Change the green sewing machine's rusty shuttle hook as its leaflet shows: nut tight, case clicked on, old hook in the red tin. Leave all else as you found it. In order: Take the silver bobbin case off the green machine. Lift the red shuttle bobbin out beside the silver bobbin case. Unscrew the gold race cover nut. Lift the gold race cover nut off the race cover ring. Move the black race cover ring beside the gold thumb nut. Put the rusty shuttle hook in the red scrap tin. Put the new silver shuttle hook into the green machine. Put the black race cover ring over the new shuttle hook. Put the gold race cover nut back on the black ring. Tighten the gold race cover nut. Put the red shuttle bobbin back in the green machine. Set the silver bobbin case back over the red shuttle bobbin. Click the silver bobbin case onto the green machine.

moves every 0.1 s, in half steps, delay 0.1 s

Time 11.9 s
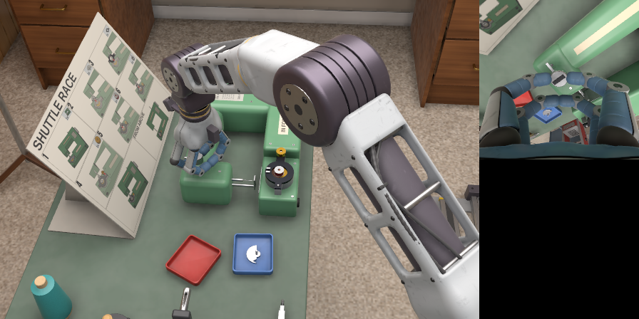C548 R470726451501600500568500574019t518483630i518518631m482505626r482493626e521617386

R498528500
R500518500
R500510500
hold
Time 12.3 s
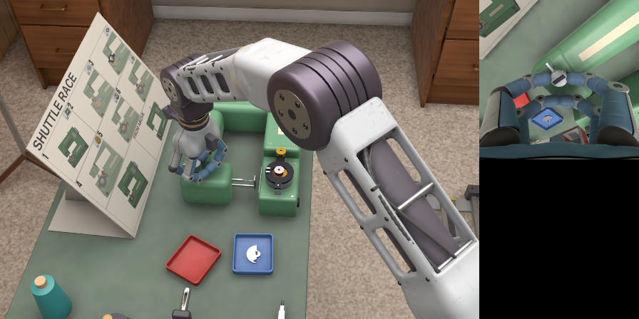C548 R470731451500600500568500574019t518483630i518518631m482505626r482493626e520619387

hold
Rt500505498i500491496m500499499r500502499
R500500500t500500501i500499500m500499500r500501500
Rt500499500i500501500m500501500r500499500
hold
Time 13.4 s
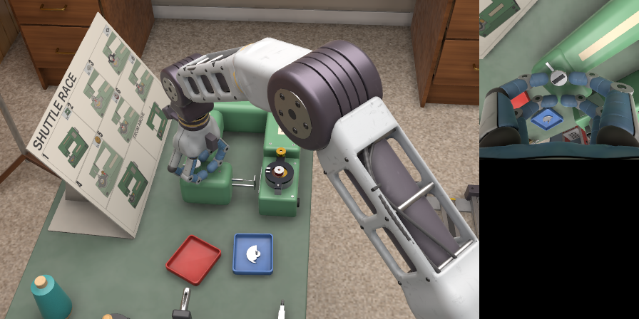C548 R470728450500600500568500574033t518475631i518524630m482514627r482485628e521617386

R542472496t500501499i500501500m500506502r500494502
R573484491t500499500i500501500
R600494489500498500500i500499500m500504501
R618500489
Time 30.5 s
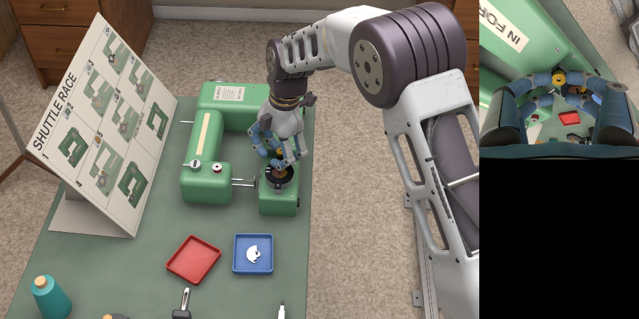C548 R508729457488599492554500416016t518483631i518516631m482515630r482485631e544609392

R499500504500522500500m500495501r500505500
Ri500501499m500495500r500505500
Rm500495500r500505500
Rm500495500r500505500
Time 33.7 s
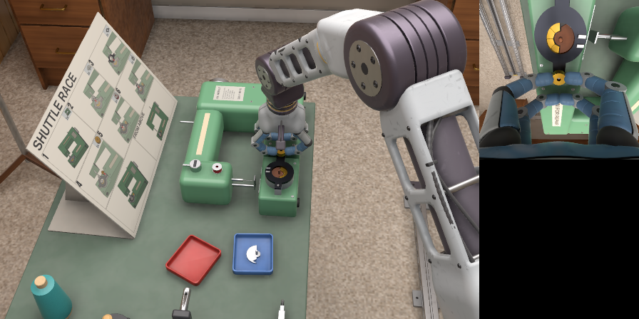C548 R511729465498599515401500486013t518486630i518515630m482506630r482495630e543606389

R485500496500398500500
R487500492500398500500
R488500490500396500500
R490500487500394500500
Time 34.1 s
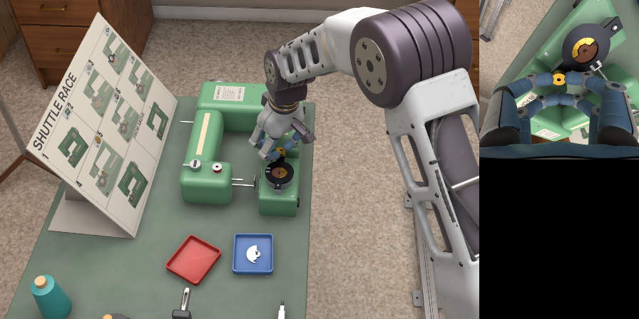C548 R508729463488599509437500422013t518486630i518515631m482506630r482495630e544606389

R494500487500396498500
R496500488502410500500
R499500490502430500500t500506497i500490495m500492495r500509495
R499498494500462500500t500502499i500497499m500497499r500503499
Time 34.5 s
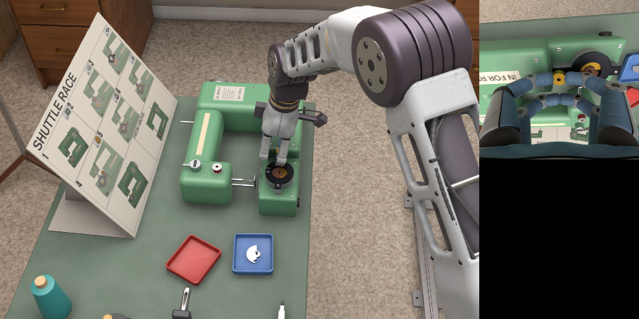C548 R507729460485599501497500400014t518486630i518515631m482506630r482495630e545608391

Rt500499500i500500501m500501500r500499500
R500498500500498500500i500501500
Rt500499499
R500500500t500499499i500501499m500501499r500499499
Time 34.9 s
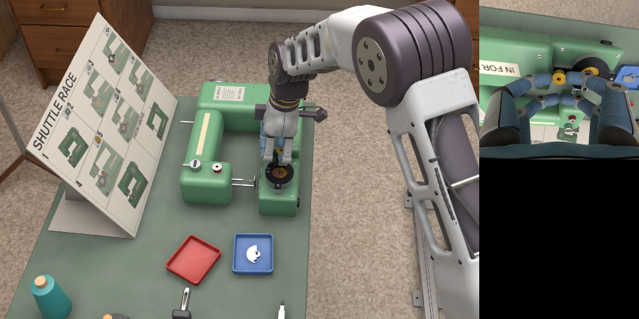C548 R507728460485599500503500400017t518484630i518517631m482508630r482493631e545608391

Rt500497499i500503499m500503499r500497499
R500500500500506500500t500494500i500507499m500509500r500491500
R501500504500530500500m500511501r500488501
R501500510500558500500t500498501i500503500
R504500512500584500500t500501500r500494500
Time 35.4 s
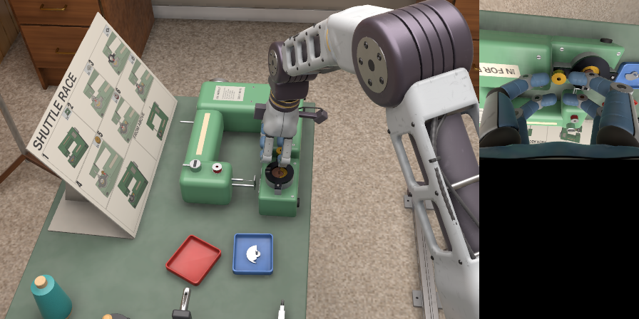C548 R507728461485599503481500402029t518478630i518523630m482517631r482483631e545607390

R506500513500598500500t500502500i500498500
R508500513500604502500i500497500m500501500
R510500513500604502500
R511500508500602500500
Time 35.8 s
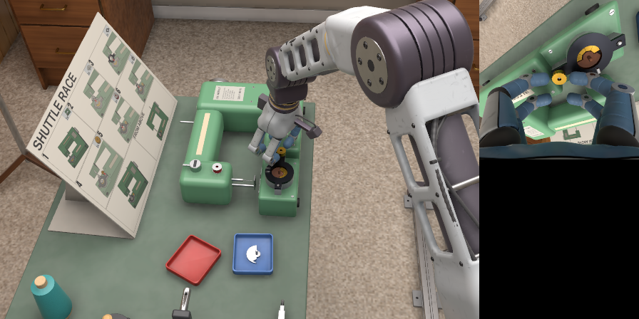C548 R509728464491599512420500440025t518480630i518520630m482519631r482480630e544606389

R513500506500602500500
R515500504500604502500
R516500502500606502500
R516502498498608500500
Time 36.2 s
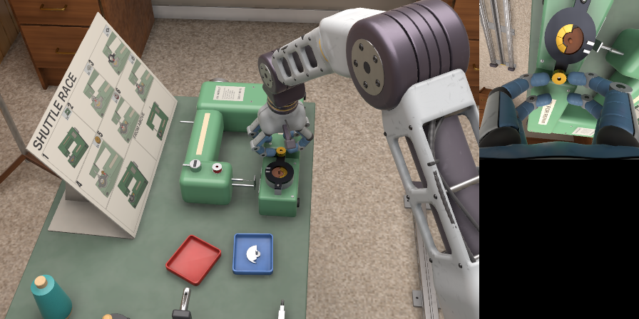C548 R512728465500599515400500501024t518480630i518520630m482520631r482480630e542606388

R515500494498612500500
R513500492500612500500
R512500488500612500500
R510502486500612500500
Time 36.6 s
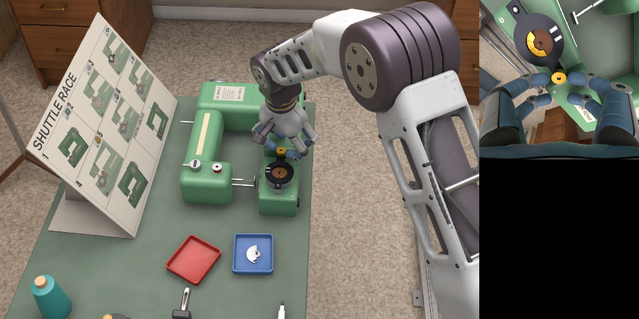C548 R516729463512599509439500579024t518480630i518520630m482520631r482480630e540608390

R506500485500614502500
R502500484500614502500
R500498484500612500500
R497500482500612500500
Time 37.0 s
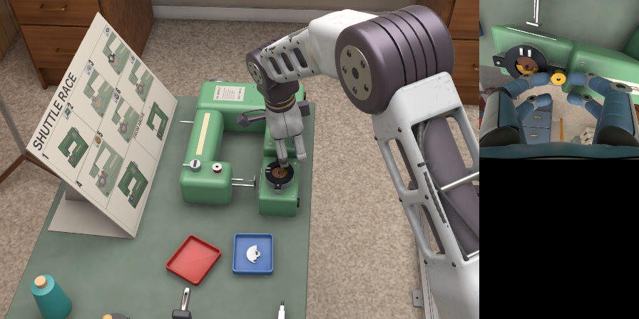C548 R516728460515599499507500600024t518480630i518520630m482520631r482480630e540610391

R494502485500612502500
R490502487500612502500
R488502488498612500500
R487500492498612500500
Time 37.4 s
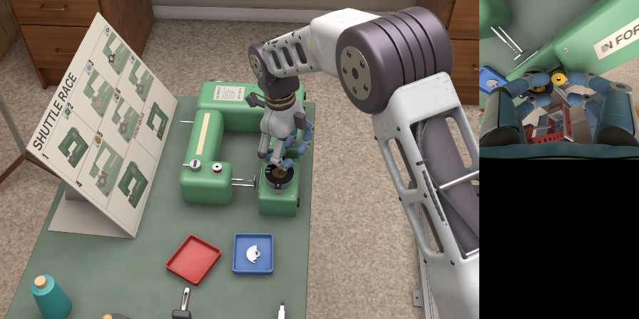C548 R514729456508599488584500555024t518480630i518520630m482520631r482480630e541612393

R485500496500612502500
R484500498500612502500
R484502500500612502500
R484502504500612502500t500503500i500497500m500496499r500503500
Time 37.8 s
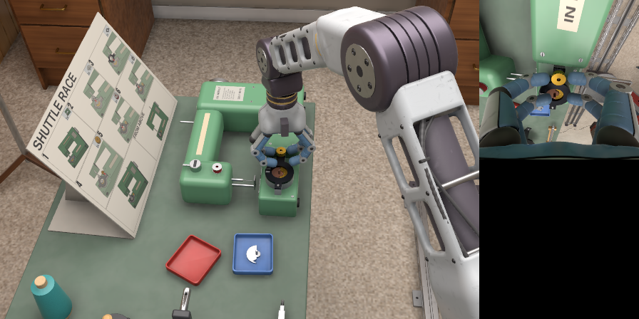C548 R511729455498599485599500486024t518480630i518520630m482520631r482480630e543611393

R485500506498614502500t500505500i500495500m500495499r500505500
R487500510498604500500m500495500
R491500509500584500500t500503500i500495500m500495500r500505500
R495500507500556500500t500498500i500501500m500496500r500505500
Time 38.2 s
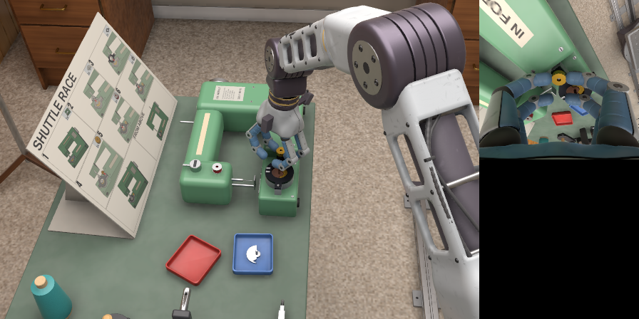C548 R508729457488599491561500421017t518484630i518516631m482515630r482484630e544610392

R498500502500526502500i500501500m500495500r500505500
R498500502500508500500t500498500m500495500r500505500
R500498500m500495500r500505500
Rm500495500r500505500
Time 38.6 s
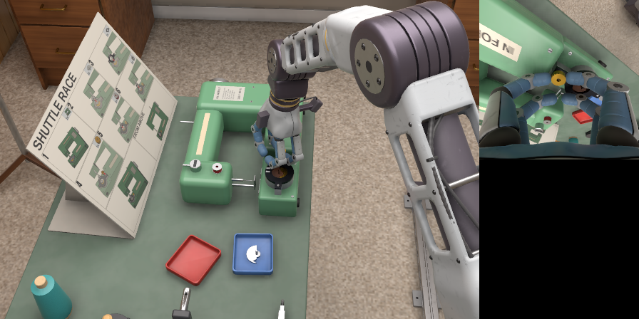C548 R507729458487599493545500411020t518482630i518517631m482510630r482490630e544609392

Rm500495500r500505500
Rt500504499i500496498m500498498r500502498
Rt500508497i500491496m500493495r500507495
Rt500505500i500497500m500498500r500503500
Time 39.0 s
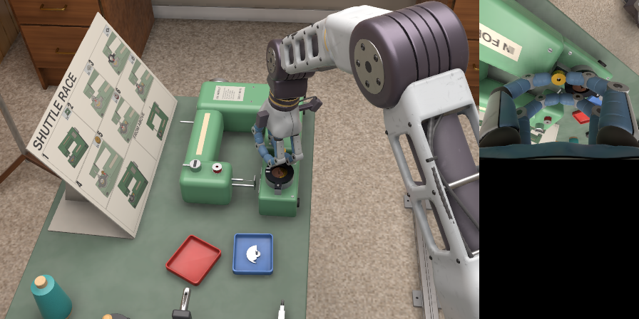C548 R507729458487599493545500411016t518484630i518516630m482506630r482494630e544609392

Rt500502499i500498499m500497499r500503499
Rt500505497i500493496m500493496r500507496
Rt500508495i500488493m500488492r500512492
hold
